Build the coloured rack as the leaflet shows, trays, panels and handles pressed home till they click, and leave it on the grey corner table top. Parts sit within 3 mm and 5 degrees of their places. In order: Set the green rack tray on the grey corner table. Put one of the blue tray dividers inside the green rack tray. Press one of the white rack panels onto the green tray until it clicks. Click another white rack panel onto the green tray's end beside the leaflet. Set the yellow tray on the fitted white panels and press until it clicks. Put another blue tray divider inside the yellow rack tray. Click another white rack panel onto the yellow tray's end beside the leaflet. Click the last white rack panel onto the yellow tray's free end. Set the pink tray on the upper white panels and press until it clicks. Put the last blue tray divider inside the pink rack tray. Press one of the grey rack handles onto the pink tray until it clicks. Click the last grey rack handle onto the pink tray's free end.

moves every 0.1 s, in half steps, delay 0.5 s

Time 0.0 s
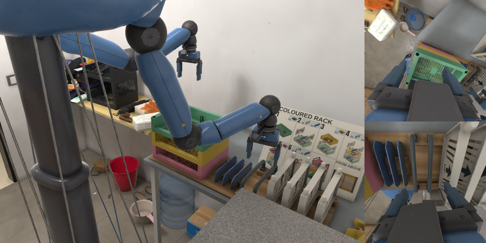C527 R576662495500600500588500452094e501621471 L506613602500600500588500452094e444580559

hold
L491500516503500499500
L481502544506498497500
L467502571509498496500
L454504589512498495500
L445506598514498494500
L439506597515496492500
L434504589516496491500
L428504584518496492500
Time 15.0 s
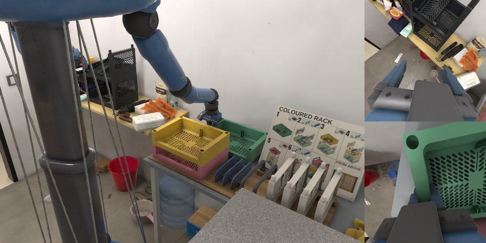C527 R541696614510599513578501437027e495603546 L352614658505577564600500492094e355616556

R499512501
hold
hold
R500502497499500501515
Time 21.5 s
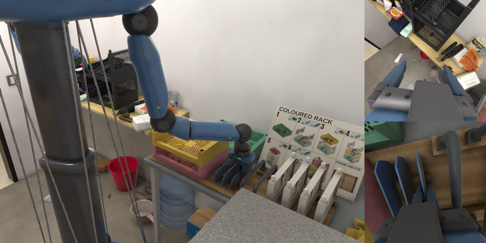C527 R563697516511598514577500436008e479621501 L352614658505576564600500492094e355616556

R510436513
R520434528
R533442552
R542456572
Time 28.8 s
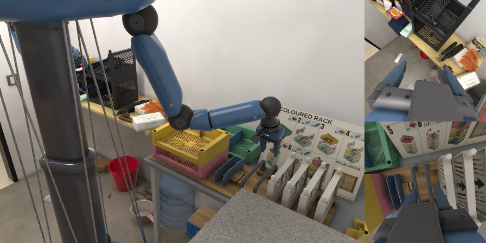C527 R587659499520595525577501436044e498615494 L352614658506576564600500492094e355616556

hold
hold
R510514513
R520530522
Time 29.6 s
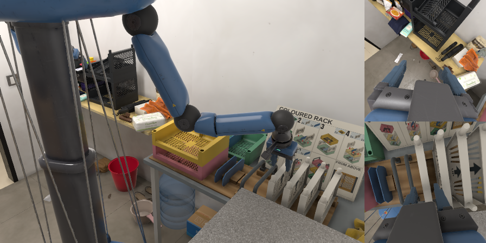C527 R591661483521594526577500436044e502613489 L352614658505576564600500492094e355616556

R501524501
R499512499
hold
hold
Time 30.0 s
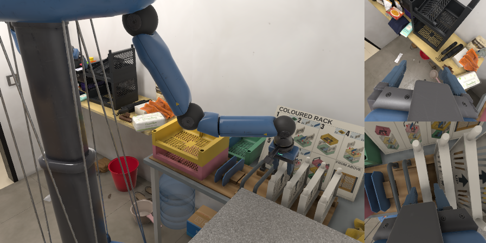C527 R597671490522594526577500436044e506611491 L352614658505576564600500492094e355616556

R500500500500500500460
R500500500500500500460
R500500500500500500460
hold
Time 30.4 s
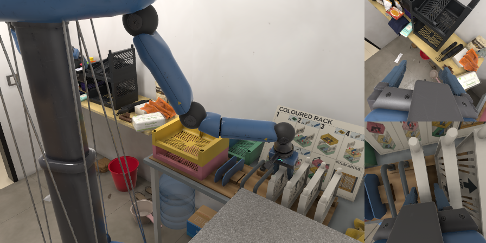C527 R597676490522594526577500436044e506611491 L352614658505576564600500492094e355616556

R500498500500500500471
hold
hold
hold
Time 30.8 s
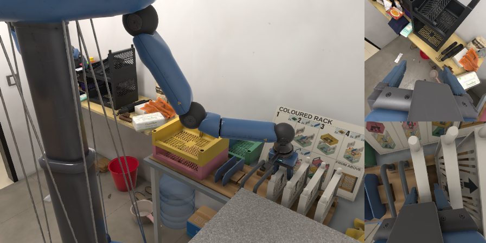C527 R597676490522594526577500436029e506611491 L352614658505576564600500492094e355616556

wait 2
R500472500
R499440501
R494416511
R486406526
R478408546
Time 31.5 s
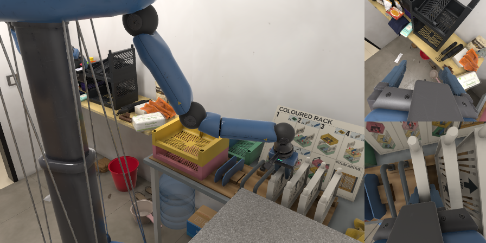C527 R597676490522594526577500436026e506611491 L352614658505576564600500492094e355616556

R471418564
R467432577
R463442584
R460450590
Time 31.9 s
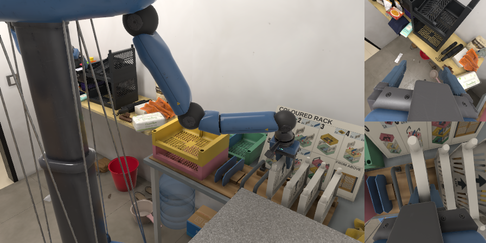C527 R596660493522594526577499436026e504612492 L352614658505576564600500492094e355616556

R457456592
R459462594
R457466595
R457468595
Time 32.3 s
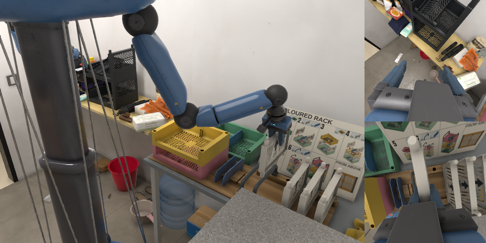C527 R589644509523594526577499436026e500615498 L352614658505576564600500492094e355616556

R457470595
R459474597
R457476598
R456476597
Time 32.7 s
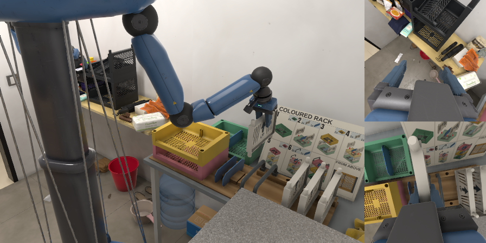C527 R580635529522594526577499436026e496616504 L352614658505576564600500492094e355616556

R456478597
R456482597
R456484597
R457488598
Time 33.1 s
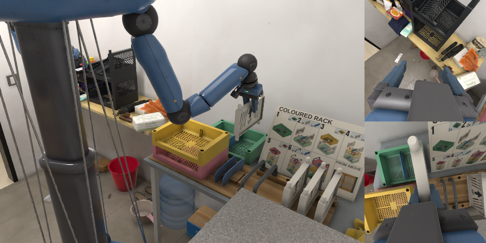C527 R571629551522594526577499436026e494616511 L352614658505576564600500492094e355616556

R457494598
R456502597
R457512595
R459526594
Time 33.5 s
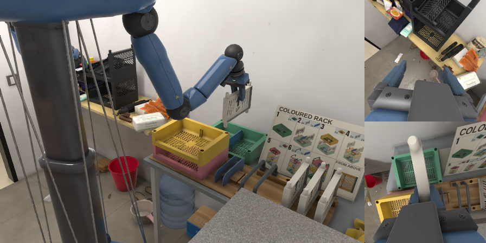C527 R561625572522594526577499436026e493615520 L352614658505576564600500492094e355616556

R460540587500502500500
R466558575
R471576564
R479590544
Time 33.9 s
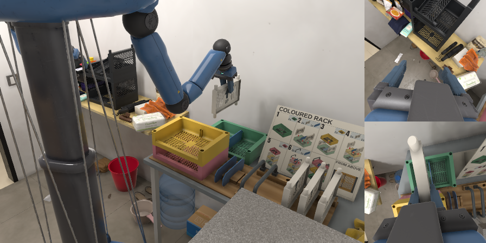C527 R551626594522594526577500436026e492613529 L352614658505576564600500492094e355616556

R488596527
R494584511
R497562503
R500532500
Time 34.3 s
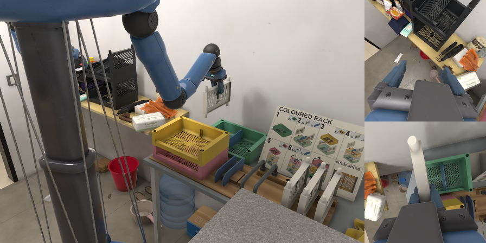C527 R543639612522594525576499435026e488612535 L352614658505577564600500492094e355616556

hold
hold
hold
hold
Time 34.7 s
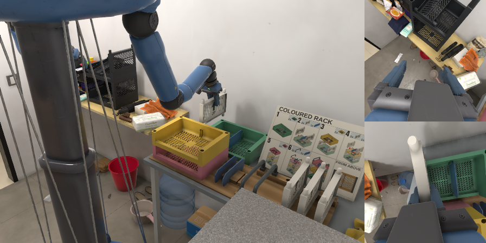C527 R541657616522594526576500435026e486613534 L352614658505576564600500492094e355616556

hold
R500512497
R500524497501498501500
R500528500
R500526500
R499524499
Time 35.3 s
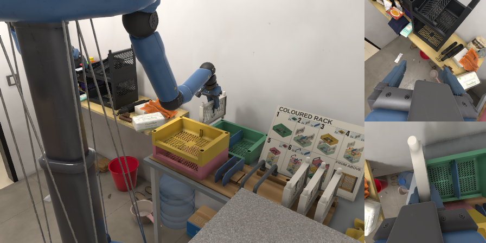C527 R541658616522594526576500436026e486613534 L352614658505576564600500492094e355616556

R499522499
R500512500
hold
hold
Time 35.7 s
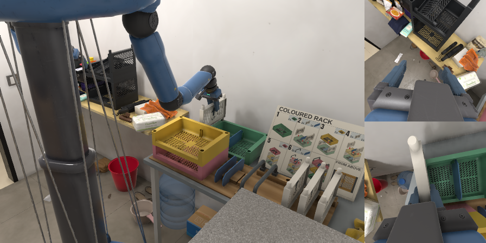C527 R542663616521594526577500436026e486613533 L352614658505576564600500492094e355616556

hold
R500514497
R499526496497500500500
R498538493496500501500
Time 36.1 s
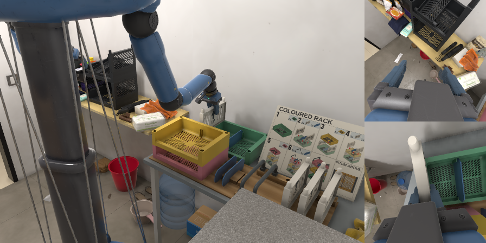C527 R542666616522594527577500436026e486613533 L352614658505576564600500492094e355616556

R497546492
R500546492
hold
hold
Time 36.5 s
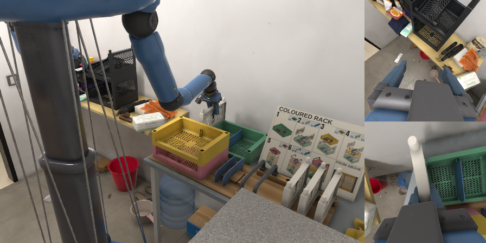C527 R542666616522594527577500436026e486613533 L351614658506576564600500492094e355616556

R498532493
R499518496497500503500
R500506497499500501500
R500494500
R500492500
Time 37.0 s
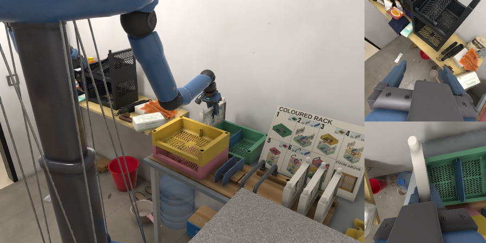C527 R541666616522594527577500436026e486613533 L351614657506576564600499492094e355616556

R500492500500500500500
hold
hold
hold
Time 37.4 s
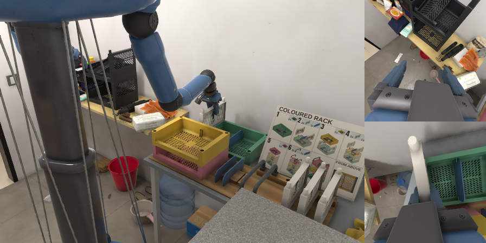C527 R542666616522594527577500436026e485614532 L352614658505577564600500492094e355616556

hold
R501500499
R501504499499500499511
R499504499
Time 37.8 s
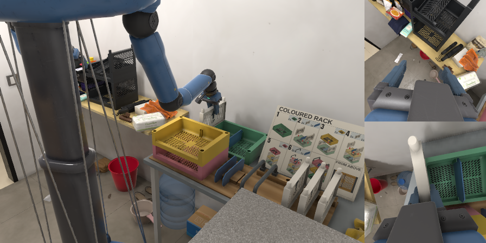C527 R541666616521594527577501436026e485613532 L352614658505576564600500492094e355616556

hold
hold
hold
hold
R500472500
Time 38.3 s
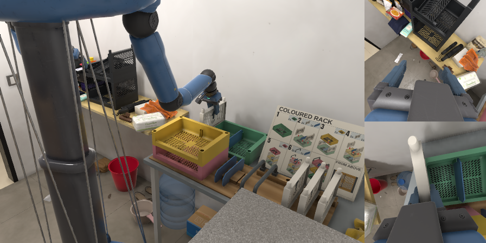C527 R542666616522594527577500436026e485613533 L352614658505576564600500492094e355616556

R501440499
R500412494
R500398486
R502400466
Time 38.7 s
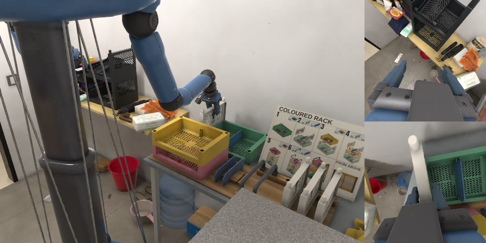C527 R542666616522594527577500436037e485613533 L352614658505576564600500492094e355616556

R508412443501500499507
R512434419
R514456402501500499500
R520476394
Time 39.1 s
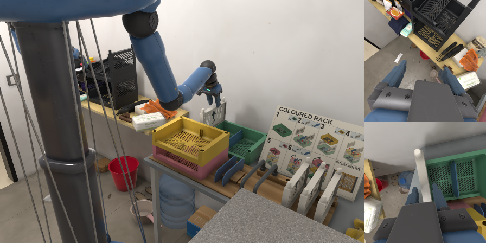C527 R542649614522594527577500436037e486613533 L352614658505576564600500492094e355616556

R521492389501500499500
R523504391
R526510394501500499500
R528516394
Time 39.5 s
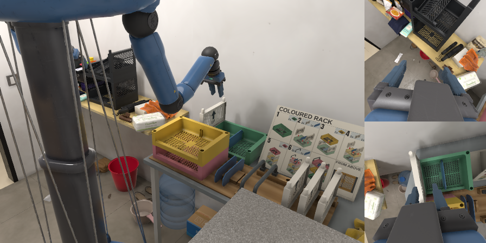C527 R544634598523593528577500436038e486616526 L352614658505577564600500492094e355616556

R530520395501500499500
R533524398
R535526398501502499500
R537526399501502499500
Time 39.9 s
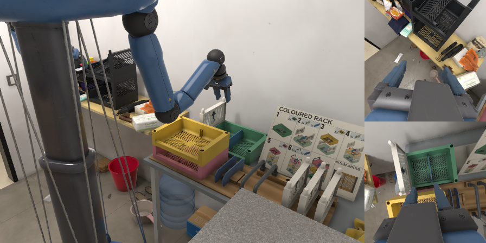C527 R549633574524592530577500436044e481619513 L352614658506576564600500492094e355616556

R540526402501500496500
R541528403
R544528403501500499500
R548526405501500499500
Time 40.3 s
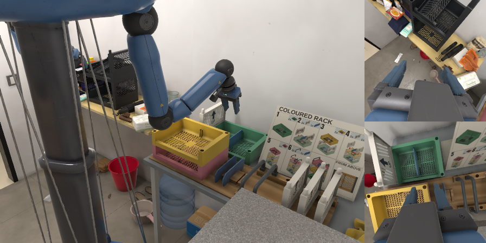C527 R556638551525592531577501436044e476621505 L352614658506576564600500492094e355616556

R548528405
R553526406500500497500
R554526407501502496500
R555524409
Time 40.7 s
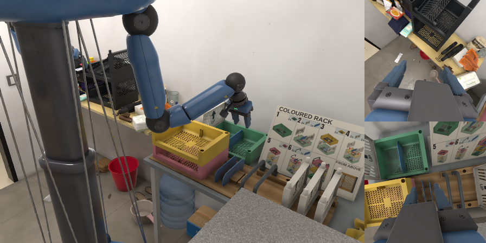C527 R565644530526591533577501437044e476621501 L352614658506576564600500492094e355616556

R557524410501500499500
R561524412501500499500
R564522412501500499500
R565520413501500499500
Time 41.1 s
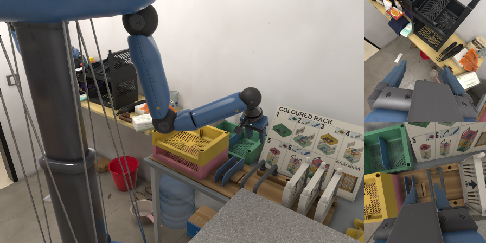C527 R576651509528590534577500437044e484620497 L352614658506576564600500492094e355616556

R565518419
R553516434500502497500
R539510451
R521504476
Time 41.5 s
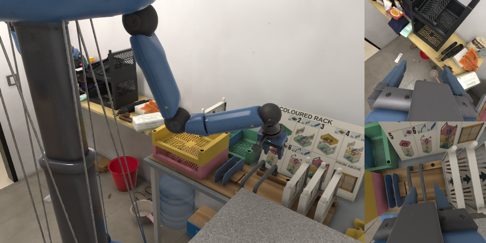C527 R590656489528589536578501437044e497615490 L352614658506576564600500492094e355616556

hold
hold
hold
hold
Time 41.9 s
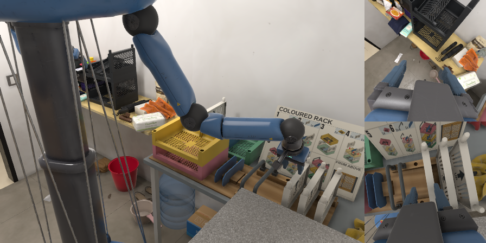C527 R602660474530588537577501437044e510608482 L352614658505576564600500492094e355616556

hold
R510514513
R520528525
R529542534
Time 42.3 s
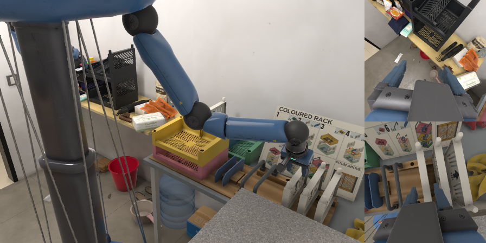C527 R602660473530588536577500436044e510607481 L352614658505576564600500492094e355616556

R530550535
R519548524
R509540511501498499500
R501526501
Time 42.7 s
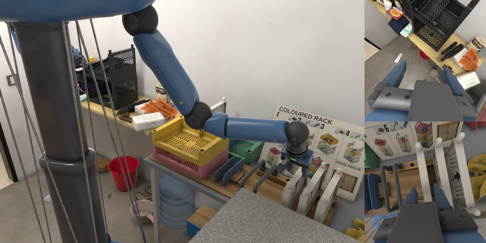C527 R604663476530588536577500436044e512607482 L352614658505576564600500492094e355616556

R501510499
R499502499
hold
R500502500
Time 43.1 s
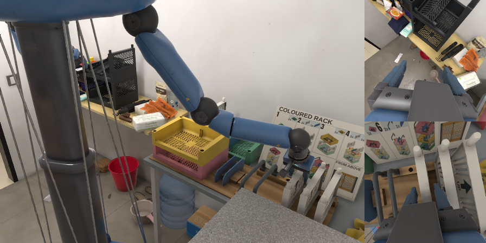C527 R609673482530588537578500437044e517603483 L352614658505577564600500492094e355616556

R500500500500502500460
R500500500500500500460
R500500500500500500460
R501498499500500500460
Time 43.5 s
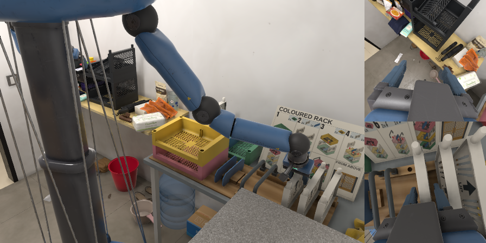C527 R609675481530588537578500437044e517603483 L352614658505576564600500492094e355616556

hold
hold
hold
hold
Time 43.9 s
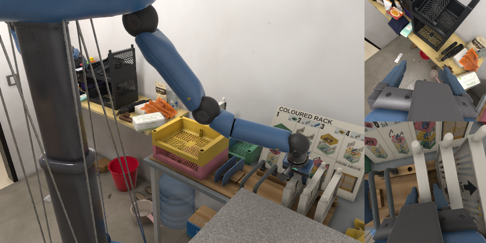C527 R609675482530588537577500437027e518603483 L352614658505576564600500492094e355616556

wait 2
R500474500
R497446503
R485428510
R468424519
R450430535
